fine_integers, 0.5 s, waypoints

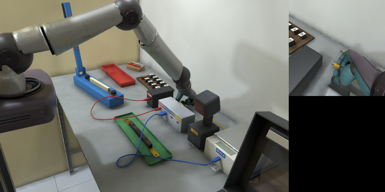R 726 113 15, -15 29 -94, 98 17 -10, 6, tips 18 28 106, 18 65 107, 6 33 87, -10 40 66, -21 39 59. Base. Camera 127 -727 583, 38 80 -46, 90 -43 0
72556,11300,1462,-18403,-21423,-1824,592,1775,2824,10633,1754,6522,10709,552,3309,8674,-979,4022,6563,-2102,3896,5933,0,0,0

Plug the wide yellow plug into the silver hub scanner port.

73629,11415,1053,-18487,-21725,-2333,606,1767,2817,10632,1727,6590,10778,553,3333,8716,-985,4016,6528,-2156,3907,5883,15,4,2
